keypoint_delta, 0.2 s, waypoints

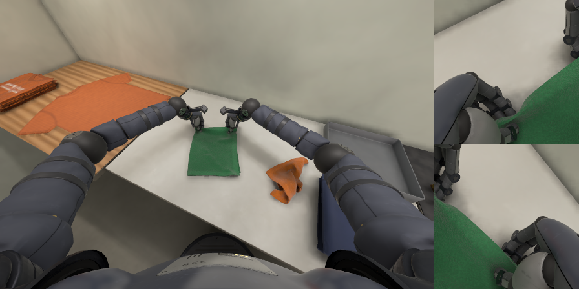R 63 549 529, -16 98 -14, -22 10 97, 8, tips 17 37 123, 21 60 125, 4 60 125, -13 56 122, -27 58 109. L -87 549 539, 16 98 -14, -22 -10 -97, 7, tips 16 -37 123, 21 -59 125, 4 -60 124, -13 -56 122, -27 -58 110. Base. Head 0 52. Camera 567, 0 78 62, 100 0 0

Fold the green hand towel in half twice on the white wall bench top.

R500501500501500495499501504t499497501i500498500m500499499r500500500l500500500 L500500500499500496501501505t499503501i500501500m500501500r500502499l500502500 B500500500
